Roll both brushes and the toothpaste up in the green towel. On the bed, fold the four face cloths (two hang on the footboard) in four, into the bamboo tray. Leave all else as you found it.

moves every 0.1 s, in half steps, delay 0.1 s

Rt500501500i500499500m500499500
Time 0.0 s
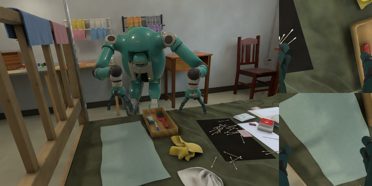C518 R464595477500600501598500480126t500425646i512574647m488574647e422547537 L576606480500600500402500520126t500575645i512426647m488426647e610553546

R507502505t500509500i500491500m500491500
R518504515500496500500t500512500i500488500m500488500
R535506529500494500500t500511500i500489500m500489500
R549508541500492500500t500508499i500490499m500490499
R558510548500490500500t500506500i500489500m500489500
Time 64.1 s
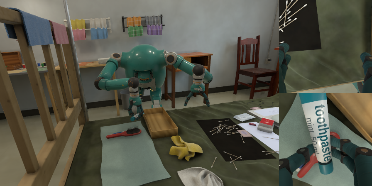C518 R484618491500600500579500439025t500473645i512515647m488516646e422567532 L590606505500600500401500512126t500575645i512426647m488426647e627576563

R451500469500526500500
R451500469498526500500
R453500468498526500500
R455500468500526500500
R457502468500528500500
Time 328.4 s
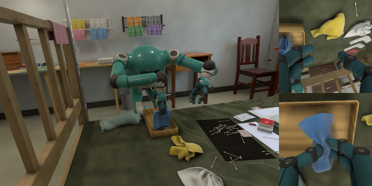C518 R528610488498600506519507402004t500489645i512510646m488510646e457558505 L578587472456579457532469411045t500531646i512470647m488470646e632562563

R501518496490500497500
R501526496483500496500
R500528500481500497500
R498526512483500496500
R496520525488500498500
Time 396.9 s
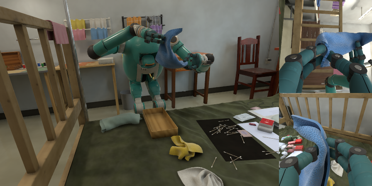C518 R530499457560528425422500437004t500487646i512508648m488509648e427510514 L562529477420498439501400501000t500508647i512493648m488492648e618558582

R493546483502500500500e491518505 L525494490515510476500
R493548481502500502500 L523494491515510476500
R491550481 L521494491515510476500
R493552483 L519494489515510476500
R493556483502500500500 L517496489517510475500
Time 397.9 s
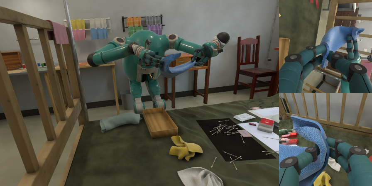C518 R526528448560531426422500437004t500487646i512508648m488509648e423524519 L573528472421548461457412479000t500507646i512492648m488491648e626527564

R497510496 L502498498503502495500
L500500500
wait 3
Rt500516493
Rt500508496i500496497m500494496
Rt500493499i500511499m500510498
Rt500482499i500521499m500521498
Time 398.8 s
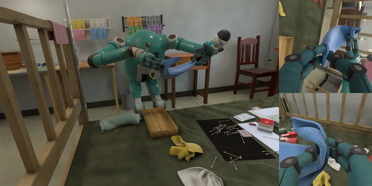C518 R526529448560531426422500437005t500487646i512509648m488510648e423525519 L573528472422550462455413478000t500507646i512492648m488491648e625526563

Rt500480500i500522499m500522499
Rm500516500
R500502500t500494500i500507500m500507500
Rt500499500i500502500m500501500
hold
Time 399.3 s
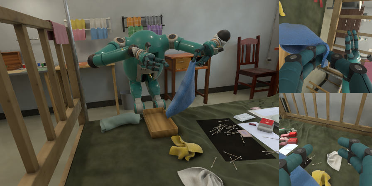C518 R526529448560531426422500437047t500467646i512531647m488531647e423525519 L573528472422550462455413478000t500507646i512492648m488491648e625526563

hold
hold
hold
hold
R496510503502500502500 L500500500500502498500
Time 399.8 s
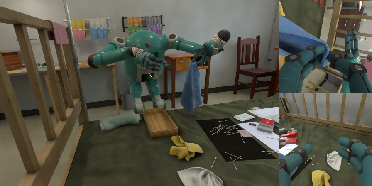C518 R526529448560531426422500437046t500467646i512531647m488531647e423525519 L573528472422550462455413478000t500507646i512492648m488491648e625526563

R490520503 L500500500501504496500
R484534504 L500502498503508493500
R483544507 L500502498503510493500
R481552509502500502500e484518514 L498502498503512493500
R486550512e484516514 L500502500503512492500
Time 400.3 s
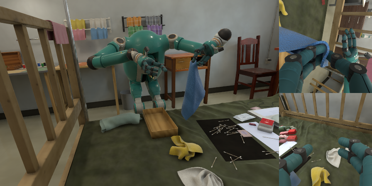C518 R523536449560532426422500437046t500467646i512531647m488531647e420528521 L573528472422553467451415479000t500507646i512492648m488491648e624523561

R488546512 L500502500503510492500
R490546514502500502500 L498500500503510492500
R494544513 L498502498503510492500
R498544512 L500502498503510492500
R502544516500498500500 L500502498503512492500
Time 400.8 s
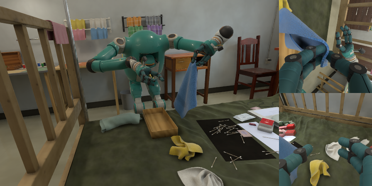C518 R520550453559534427422500437046t500467646i512531647m488531647e417536526 L573529472424560478442420483000t500507646i512492648m488491648e619517555

R505542519500496500500e496522513 L500502498501512492500
R505540521498494498500e494520515 L498500498501510490500
R506540525498494498500e494524517 L498502500503510490500
R509538531500494498500e497528519 L498502500503512492500
R509538535500494500500e497532521 L498502498501512492500
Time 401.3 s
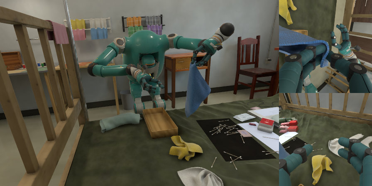C518 R521560458562533429425500434046t500467646i512531647m488531647e416541529 L572530472427567486435425487000t500507646i512492648m488491648e615513551

R511534537498494500500e499532522 L496500499501512490500
R513534536498494498500e501532522 L496502499501512490500
R515532536498494498500 L496500499501510492500
R515528534500494500500 L498500498501508494500
R512520529500496500500 L498500500501506494500
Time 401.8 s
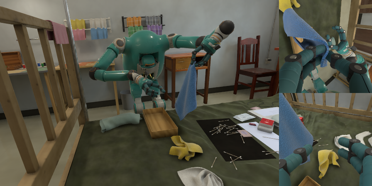C518 R525571469567532433429500430046t500467646i512531647m488531647e416551536 L572530471431573495428431495000t500507646i512492648m488491648e608507546

R509514519 L498500500501504496500
R505508509500498500500
L500500500500502500500
L500500500
hold
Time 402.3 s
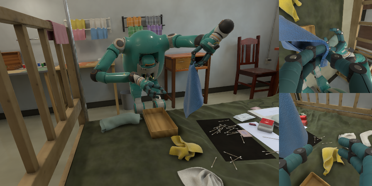C518 R526573473568532434430500428046t500467646i512531647m488531647e417553537 L572530471433574497426433496000t500507646i512492648m488491648e606505545

hold
hold
hold
hold
hold
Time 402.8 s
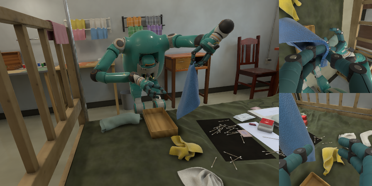C518 R526573473568532434430500428046t500467646i512531647m488531647e417553537 L571530471433574497426433497000t500507646i512492648m488491648e606505545

hold
hold
hold
hold
hold
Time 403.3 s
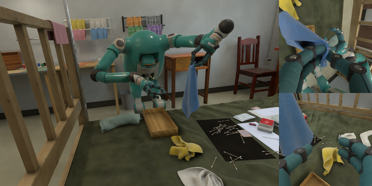C518 R526573472568532434430500428046t500467646i512531647m488531647e417553537 L571530471433574497426433497000t500507646i512492648m488491648e606505545

L500500498497504496500
L497500494493508491500
L495502491490512485500
L495504491487516482500
L494502489485518480500
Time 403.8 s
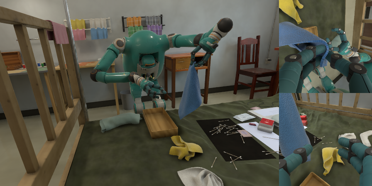C518 R526573472568532434430500428046t500467646i512531647m488531647e417553537 L571531470439579497421439506000t500507646i512492648m488491648e603502544

L494502489483518480500
L492500489483518480500
L494502489483518480500
L494502489485518480500
L494502489485516480500
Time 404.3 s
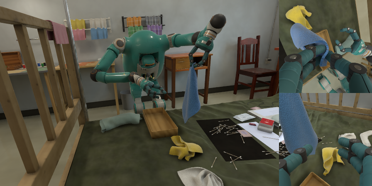C518 R526573472568532434430500428046t500467646i512531647m488531647e417553537 L570532467454588494414457528000t500506646i512492648m488491648e600500542

L492502489483516480500
L494504489483518480500
L494502489485518480500
L494500489485518480500
L494502489485518480500
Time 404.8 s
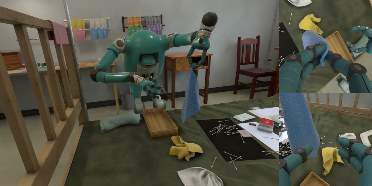C518 R526573472568532434430500428046t500467646i512531647m488531647e417553537 L568532464469594487414479547000t500506646i512492648m488491648e599499542

L494502489483518480500
L492500489483516480500
L495500491483516478500
L494502489483516478500
L497502490485514480500
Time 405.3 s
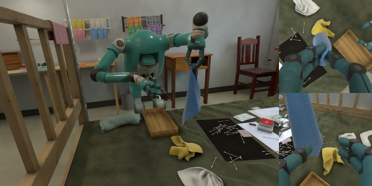C518 R526573472568532434430500428046t500467646i512531647m488531647e417553537 L567533460485596476421504562000t500506646i512492648m488491648e599499542

L497502490485514480500e509494505
L495502491483516478500
L494500489483516478500
L494502489483514478500
L494502489483514478500
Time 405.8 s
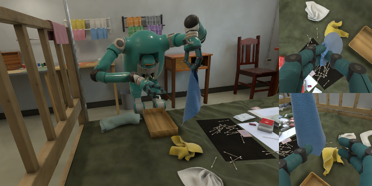C518 R526573472568532434430500428046t500467646i512531647m488531647e417553537 L566533457500593462434528570000t500506646i512492648m488491648e601499543

L495502491483516480500
L497502490483516478500
L497502490483516478500
L497502490485516478500
L497502490485514480500
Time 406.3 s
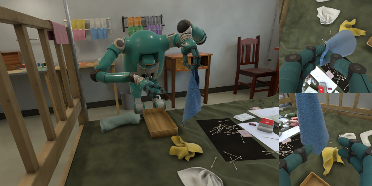C518 R526573472568532434430500428046t500467646i512531647m488531647e417553537 L565534454511584447453551572000t500505646i512492648m488491648e603500544

L495502491485514482500
L497502490486512484500
L499502494490508485500
L499500496493506491500
hold
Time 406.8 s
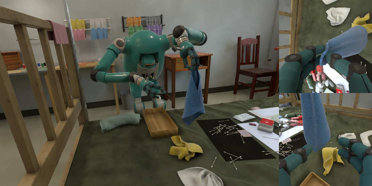C518 R526573472568532434430500428046t500467646i512531647m488531647e417553537 L565534452517575437469565569000t500505646i512492648m488491648e604501544

L500500500
hold
hold
hold
L500500500500500498500
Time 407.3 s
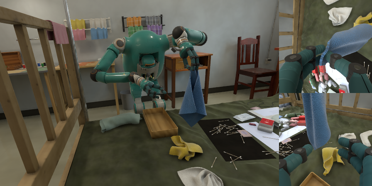C518 R526573472568532434430500428046t500467646i512531647m488531647e417553537 L565534451517574435470566569000t500505646i512492648m488491648e604501544

hold
hold
hold
hold
hold
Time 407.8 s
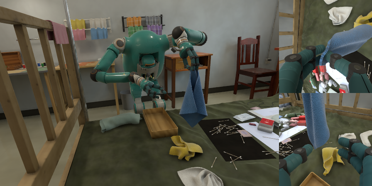C518 R526573472568532434430500428046t500467646i512531647m488531647e417553537 L565534451518574435471567569000t500505646i512492648m488491648e604501544

hold
hold
R500502502503498504500t500506500i500495500m500495500 L502500500500508500500
R501504508507496507500t500510500 L506500501502516498500
R500506512512496512500t500505500i500495500m500495500 L512500502501524496500
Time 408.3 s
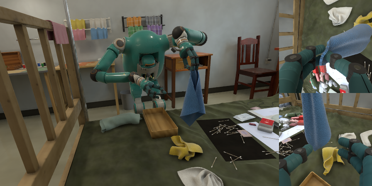C518 R526573473568534435431500428042t500470646i512529647m488529647e416550536 L565534451515574435474567570000t500505646i512492648m488491648e606501545

R500510516515494518500t500506500i500495500m500495500 L513498504501532494500
R500510516517492522500t500503500i500495500m500495500 L515498506503536493500e535494519
R500510516517490522500i500499500m500499500 L515498506503536493500e533492519
R500510516517490522500t500507498i500495499m500495499 L513498506503536495500
R500510514519492521500t500501500i500498500m500498500 L511500508503536495500
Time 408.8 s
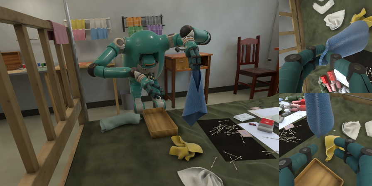C518 R526576477565551444435499424028t500477646i512523647m488523647e416540529 L568534453502575434496566575000t500505646i512492648m488491648e613500549

R502508512519492521500t500499500e515448467 L511498508503536493500
R501506510517492522500e520450469 L509498509503536493500
R501504508517492522500 L508500511503536493500
R501504508517490520500 L508498511503536493500
R501502508510484513500 L506498511501536496500
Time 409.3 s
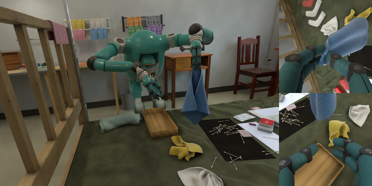C518 R526579480556571459441499419026t500478645i512521647m488521647e421528521 L570534455484578439525563574000t500505646i512492648m488492648e619501553

R499504504505480505500 L504498514500536498500
R498502502502478500500 L505500518500538498500
R498502502500478498500 L505500518500538498500
R499504504500476498500 L503498520500536500500
R499504504500476500500 L501498522500536500500
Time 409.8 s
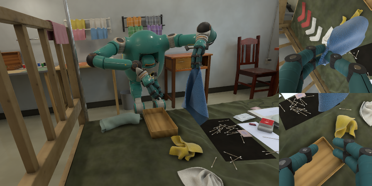C518 R526579482559576472457501410026t500478645i512521647m488521647e421523519 L571533459467579448551562560000t500505646i512492648m488492648e622503556

R498502502500476500500 L501498522500538500500
R498502500500476498500 L501500524500538498500e505498505
R498502500500476498500 L501500524500536498500e503500504
R498502502498476498500 L501498522500536500500e498502500
R500500502498476498500 L499500520500536500500e491506491
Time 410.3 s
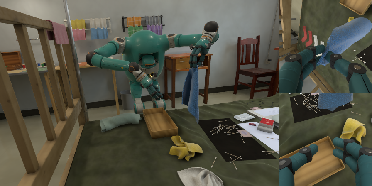C518 R525580483565575487480501402026t500478645i512521647m488521647e421521519 L571533467450579463569561538000t500505646i512492648m488492648e623504557

R498502502500476498500 L499500518498538498500e489506492
R498502502501482492500 L499500518498536500500e488502490
R499502504500490486500 L499500518498536500500
R497500505499492482500 L497498519496536501500
R496498503499492482500 L496498517496536501500
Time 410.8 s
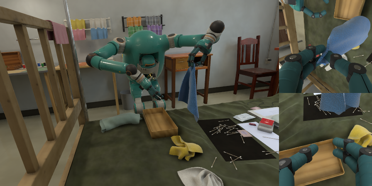C518 R525580484572570497496501400026t500478645i512521647m488521647e419525521 L570533472440578481578562511000t500505646i512492648m488492648e620505554

R496498503501492482500 L496500517498538500500
R498496502501492482500 L494500517496536501500
R498496502499492482500 L492498517496536501500
R499496504499492482500 L494498517496536501500
R499496504501492482500 L494500515498536500500
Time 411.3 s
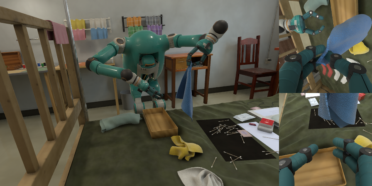C518 R525579485583556503503501400026t500478645i512521647m488521647e416533525 L569532477436577499576563482000t500506646i512492648m488492648e614504550

R498496502501492482500 L492500515498536500500
R498494502500492484500 L492500515496534501500
R498494502500492486500 L494500513496530501500
R500496502500494488500 L496500511498522500500
R498498502501496492500 L497500507500516500500
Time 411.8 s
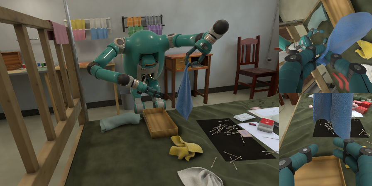C518 R525577486590543510511501401026t500478645i512521647m488521647e417541528 L567532482438577516566563458000t500506646i512492648m488493647e606502545

hold
hold
L500500500500500500500
hold
hold
